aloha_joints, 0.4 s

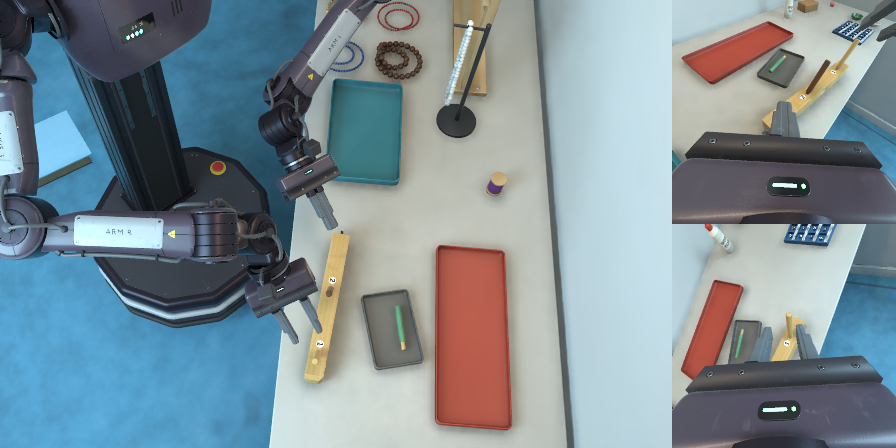R joints 59 31 -69 88 -49 -54 -42, 651 -98 145, 67 -1 -74, -32 -90 -28, 34. L joints 46 45 -102 113 46 -55 -128, 506 88 100, 87 -12 -48, -14 -99 0, 0. Torso joints 775. Camera 949 -371 1334, -31 34 -89, 66 75 5
[0.800, 0.784, -1.789, 1.978, 0.810, -0.953, -2.238, 0.00, 1.030, 0.540, -1.197, 1.534, -0.859, -0.951, -0.732, 0.31, 0.775]

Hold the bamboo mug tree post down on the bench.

[0.801, 0.788, -1.799, 1.996, 0.838, -0.961, -2.261, 0.00, 1.029, 0.540, -1.183, 1.546, -0.889, -0.960, -0.714, 0.31, 0.775]
